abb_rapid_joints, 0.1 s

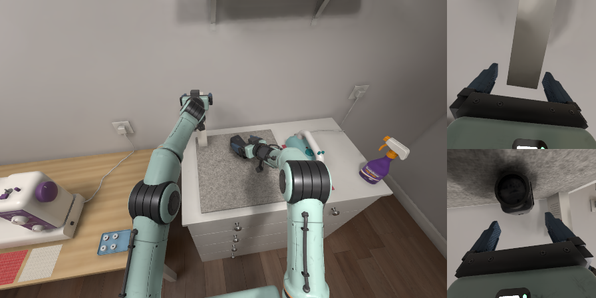R joints -15 40 -33 95 -60 -34 41, 621 -196 96, 83 31 -46, -35 94 0, 94. L joints -28 55 -14 42 133 -21 -139, 733 -8 290, 93 -10 -36, 10 99 0, 94. Torso joints 330. Camera 33 -12 753, 65 -10 -76, -15 -99 0
T_ROB_R: MoveAbsJ [-14.7,40.1,-33.3,94.5,-59.8,-33.7,41.2], vmax, fine, tool0;
T_ROB_R: g_MoveTo 94.0;
T_ROB_L: MoveAbsJ [-27.9,55.2,-13.9,41.9,133.3,-21.5,-139.3], vmax, fine, tool0;
T_ROB_L: g_MoveTo 93.9;
Set_torso [329.7];

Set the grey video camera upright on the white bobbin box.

T_ROB_R: MoveAbsJ [-14.7,40.0,-33.4,94.6,-59.8,-33.7,41.1], vmax, fine, tool0;
T_ROB_L: MoveAbsJ [-33.7,49.1,-21.6,54.4,129.4,-16.8,-130.3], vmax, fine, tool0;
